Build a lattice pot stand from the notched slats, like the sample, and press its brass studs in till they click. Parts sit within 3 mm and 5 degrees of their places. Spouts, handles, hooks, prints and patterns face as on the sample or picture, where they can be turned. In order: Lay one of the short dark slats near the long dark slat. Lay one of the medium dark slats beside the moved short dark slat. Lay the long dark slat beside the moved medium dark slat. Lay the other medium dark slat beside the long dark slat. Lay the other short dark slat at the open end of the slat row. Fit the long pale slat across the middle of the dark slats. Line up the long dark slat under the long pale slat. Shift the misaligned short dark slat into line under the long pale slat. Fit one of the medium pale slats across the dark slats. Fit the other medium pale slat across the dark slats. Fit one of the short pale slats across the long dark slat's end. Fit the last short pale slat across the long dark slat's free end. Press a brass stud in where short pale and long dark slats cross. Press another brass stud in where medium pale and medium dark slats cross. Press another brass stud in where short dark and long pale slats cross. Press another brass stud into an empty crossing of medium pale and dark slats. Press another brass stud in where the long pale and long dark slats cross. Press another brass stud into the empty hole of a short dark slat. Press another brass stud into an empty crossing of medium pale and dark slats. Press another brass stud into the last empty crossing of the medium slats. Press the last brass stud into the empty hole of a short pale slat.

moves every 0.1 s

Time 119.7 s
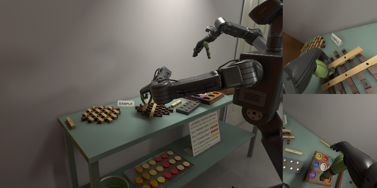C519 R602540565500600500439500580096t515488623i521606624m504606625r487607622l472604602e687509571 L512607525501600503598500478006t515469624i516440625m506455563r490458556l478458551e525561440

L502502502500499500500
L500499499
hold
hold
hold
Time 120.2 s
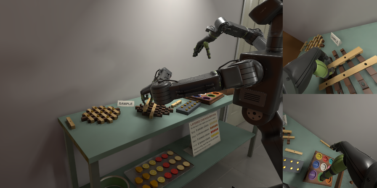C519 R602539565500600500439500580096t515488623i521606624m504606625r487607622l472604602e687509571 L512608525501600503598500479006t515469624i516440625m506455563r490458556l478458551e525562441

L502502501502500500500
L503505501503501500500
L502507500
L501508499
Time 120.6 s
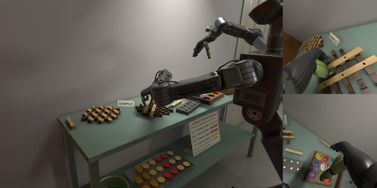C519 R602539565500600500439500580096t515488623i521606624m504606625r487607622l472604602e687509571 L513610526501600506598500478006t515469624i516440625m506455563r490458556l478458551e526563440

L501506500
hold
hold
hold
L501499499501499500500
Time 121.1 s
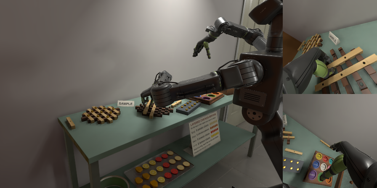C519 R601539565500600500439500580096t515488623i521606624m504606625r487607622l472604602e687509571 L513612526501600505598500478006t515469624i516440625m506455563r490458556l478458551e526564440

L501500499
L501503499501500500500
L501506499
L501507499
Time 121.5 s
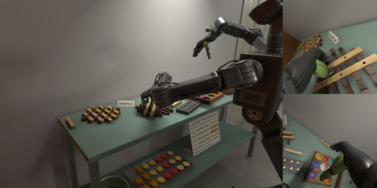C519 R601539565500600500439500580096t515488623i521606624m504606625r487607622l472604602e687509571 L513613526501600507598501479006t515468624i516440625m506455563r490458556l478458551e526565440

L501505500
L501502500
hold
hold
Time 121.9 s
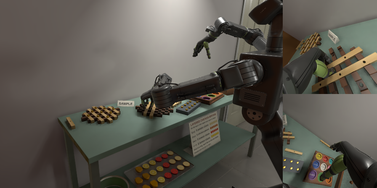C519 R601539565500600500439500580096t515488623i521606624m504606625r487607622l472604602e687509571 L513615526501600507598500479006t515468624i516440625m506455563r490458556l478458551e526565440

Lt501493498i501506498r500499500
Lt500498499i500502499
Lt500501500i500499500r500501500
Lt500503500i500497500r500501500
Lt500503500
hold
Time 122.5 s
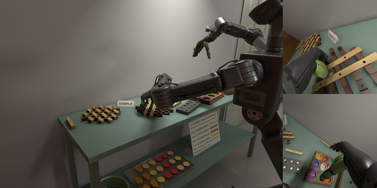C519 R601539565500600500439500580096t515488623i521606624m504606625r487607622l472604602e687509571 L513615526501600507598500479011t515472624i516436625m506455563r490458556l478458551e526565440

L501498499i500498500m500502503r500500503l500502502
L501494499m500501503r500501504l500501503
L501488500i499498500m500501507r500503504l500502506
L501480500m500500505r500501505
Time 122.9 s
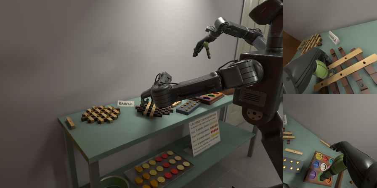C519 R601539565500600500439500580096t515488623i521606624m504606625r487607622l472604602e687509571 L513613526501600507598501479012t515472624i515434625m506456567r490460560l478460555e526565440

L501475499r500500504l500500503e497488502
L501476499m500500502r500499503l501500502
L501479500m500500502r500500502
L501484500m500500502r500500502
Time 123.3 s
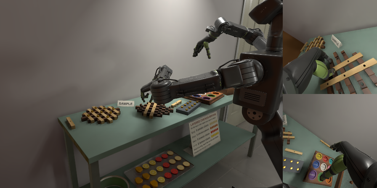C519 R602539565500600500439500580096t515488623i521606624m504606625r487607622l472604602e687509572 L513604526501600507598501479012t515472624i515433625m506457571r490460565l479461559e525560440

L501488500m500500502l500500501
L502493499m500500502
Lm500500502
Lm500499502
hold
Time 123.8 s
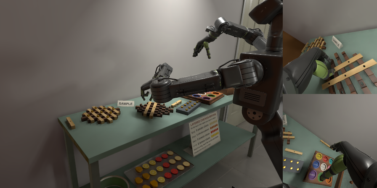C519 R602539565500600500439500580096t515488623i521606624m504606625r487607622l472604602e687509572 L513600525501600507598501479012t515472624i515433625m507457574r490460566l479461560e525559440

B500499499
B503492494
B508480485
B512466474
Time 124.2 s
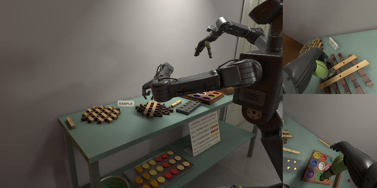C519 R607539570501600501442500581096t515488623i521606624m504606625r487607622l472604602e692509574 L517601533502600507597500476012t515472624i515433625m507456574r490460566l479461560e526559447

B515454465
B518447460
B518446460
B517450463
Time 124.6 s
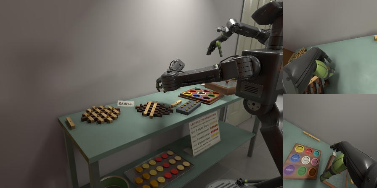C519 R637540597500600499452500588096t515488623i521606624m504606625r487607622l472604602e719509587 L543600571502600506593501464012t515472624i515433625m507456574r490460566l479461560e540559480

B514458468
B510470476
B505484487
hold
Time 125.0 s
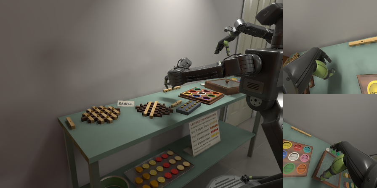C519 R652540606500600500457500590096t515488623i521606624m504606625r487607622l472604602e736508594 L557600586502600506591501459012t515472624i515433625m507456574r490460566l479461560e550559499

hold
hold
hold
L504498503500500500500
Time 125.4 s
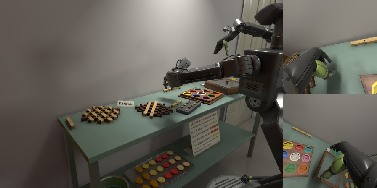C519 R650539605501600500457500590096t515488623i521606624m504606625r487607622l472604602e736509594 L555601585503600507591500459012t515472624i515433625m507456574r490460566l479461560e549559499

hold
hold
hold
hold
